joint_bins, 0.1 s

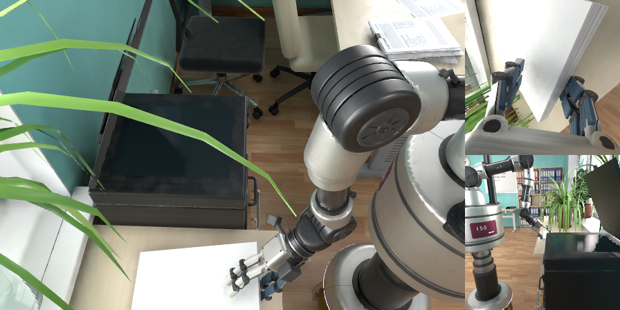R joints -63 67 125 -7 -55 -72, 221 439 232, 21 65 -73, -54 -55 -64, 68. Torso joints 162. Camera 55 637 1061, 44 -41 -80, -68 -73 0

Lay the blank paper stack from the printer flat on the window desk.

128 132 126 127 130 129 143 128
